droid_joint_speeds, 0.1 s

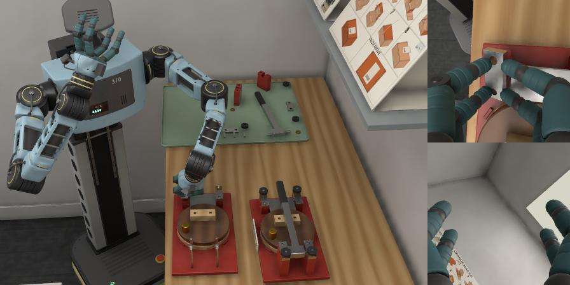R joints 65 28 -25 112 -1 29 120, 351 -69 679, -25 60 76, 29 -70 66, 99, tips 19 -58 131, 19 58 131, -19 58 131, -19 -58 131. L joints 85 17 -93 65 106 -105 -70, 461 96 92, -47 6 -88, 45 88 -18, 9, tips 18 10 127, 19 -15 131, -19 -15 131, -19 10 127. Torso joints 730. Base. Camera 1540 -517 1282, -65 43 -63, 56 83 0

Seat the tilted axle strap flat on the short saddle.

[0.00, 0.00, 0.00, 0.00, 0.00, 0.00, 0.00, 0.11, 0.000, 0.000, 0.000, 0.000, 0.000, 0.000, 0.000, 0.000, 0.000, 0.000, 0.000, 0.000, 0.21, 0.61, 0.10, 1.32, -0.42, 0.50, 0.55, 1.00, 0.000, 0.000, 0.000, 0.000, 0.000, 0.000, 0.000, 0.000, 0.000, 0.000, 0.000, 0.000, 0.000, 0.000, 0.000, 0.00]
